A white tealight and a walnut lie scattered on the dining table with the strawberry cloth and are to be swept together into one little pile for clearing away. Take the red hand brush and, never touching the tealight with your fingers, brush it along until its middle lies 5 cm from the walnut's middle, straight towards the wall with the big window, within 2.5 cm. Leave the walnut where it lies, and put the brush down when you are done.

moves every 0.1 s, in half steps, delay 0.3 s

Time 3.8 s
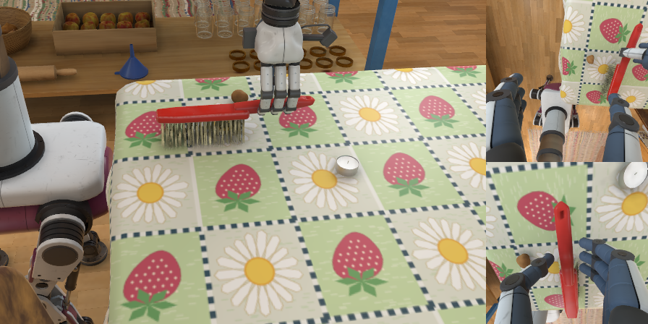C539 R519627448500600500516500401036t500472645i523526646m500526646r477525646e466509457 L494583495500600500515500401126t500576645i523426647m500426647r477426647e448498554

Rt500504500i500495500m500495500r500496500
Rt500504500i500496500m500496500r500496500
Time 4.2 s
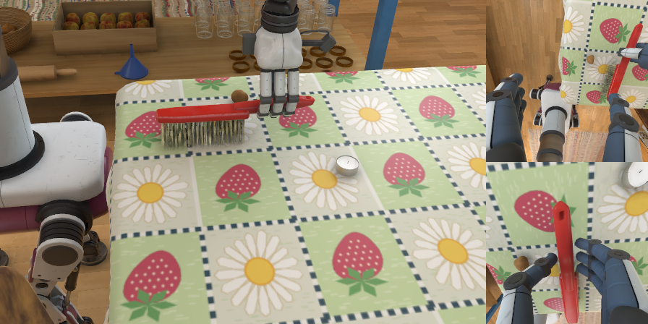C539 R519628448500600500516500401026t500477645i523521646m500521646r477521646e467510457 L494583495500600500515500401126t500576645i523426647m500426647r477426647e448498554

Rt500504500r500496500
Rt500499500i500498500m500498500r500496500
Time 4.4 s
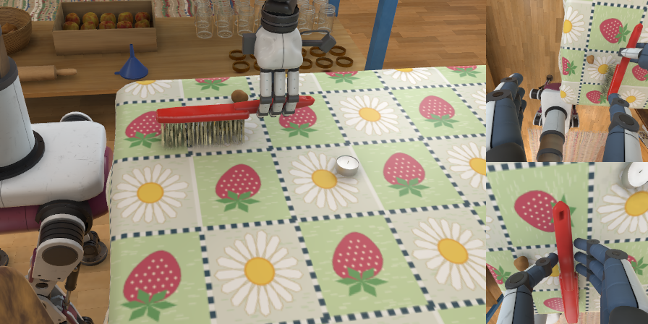C539 R519628448500600500516500401022t500479645i523518646m500518646r477519646e467510457 L494583495500600500515500401126t500576645i523426647m500426647r477426647e448499554

Ri500501500m500501500r500499500
Rt500509497i500496499m500496499r500497499
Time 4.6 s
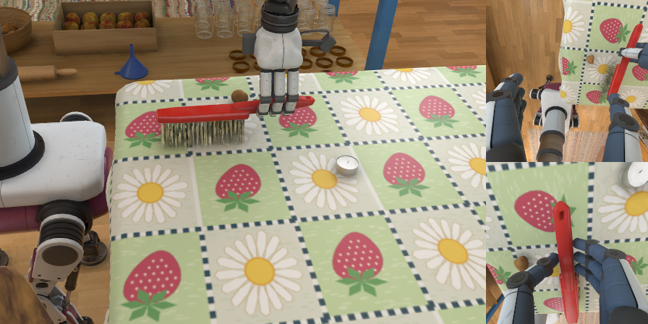C539 R519628448500600500516500401019t500479645i523517647m500517647r477517646e467510457 L494583495500600500515500401126t500576645i523426647m500426647r477426647e448499554

Rt500518493i500491497m500491497r500493497
Rt500524490i500488496m500488496r500490496
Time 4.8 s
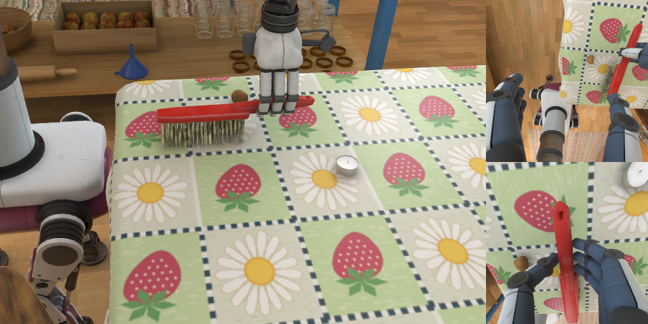C539 R519628448500600500516500401020t500478645i523516647m500516647r477516647e467510457 L494583495500600500515500401126t500576645i523426647m500426647r477426647e448499554

R502492499496500508500t500521491r500489496
R503472501489500520500t500521491i500488496m500488496
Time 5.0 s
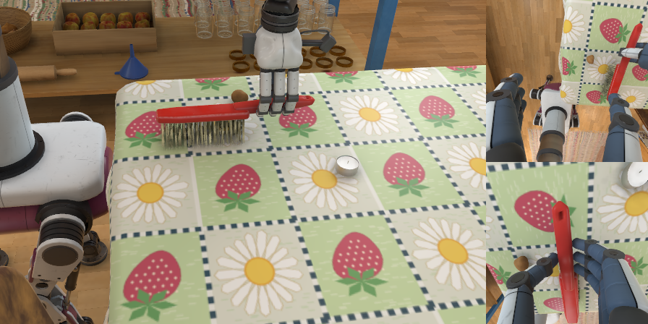C539 R519628448500600500516500401018t500481645i523516647m500516647r477516646e467510457 L494583495500600500515500401126t500576645i523426647m500426647r477426647e448499554

R504450499488504523500
R504430492494510514500m500488495r500488495
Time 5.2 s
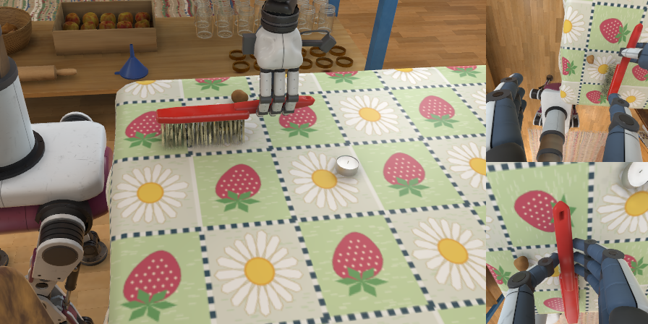C539 R519627448498600500516500401016t500482644i523516647m500516647r477516646e467511457 L494583495500600500515500401126t500576645i523426647m500426647r477426647e448499554

R507434475498528507500
R513458454501552502500
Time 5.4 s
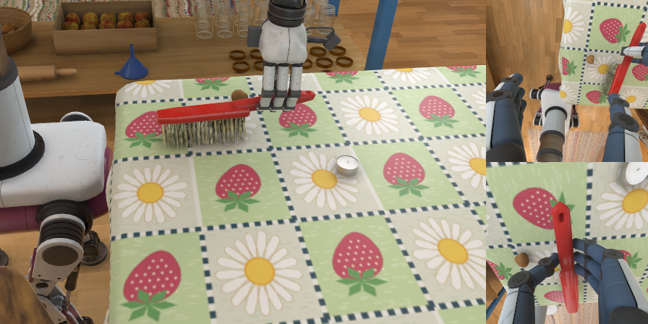C539 R519623448490599495515497401016t500482644i523515646m500516647r477516647e466512460 L494583495500600500515500401126t500576645i523426647m500426647r477426647e448499554

R519486440501568502500
R521498433501574502500
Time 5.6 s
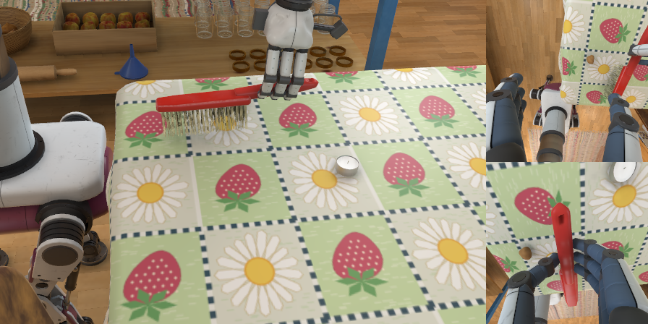C539 R519615446487599496506496400016t500482644i523515646m500516647r477516646e465508459 L494582495500600500515500401126t500576645i523426647m500426647r477426647e448498554

R519500433500576500500
R516498436500574500500
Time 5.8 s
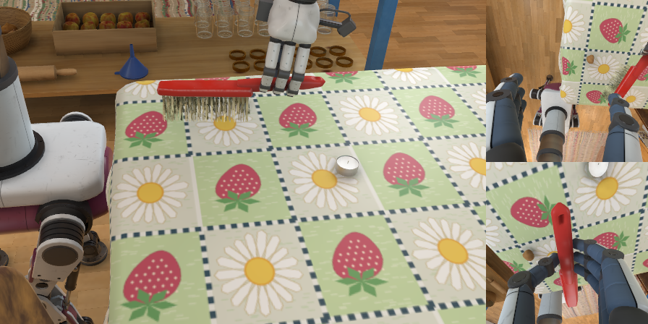C539 R521613440487599499482497402016t500482644i523515646m500516647r477516646e467509455 L494583495500600500515500401126t500576645i523426647m500426647r477426647e448498554

R518498436501574502500
R518500436501574502500e514516452
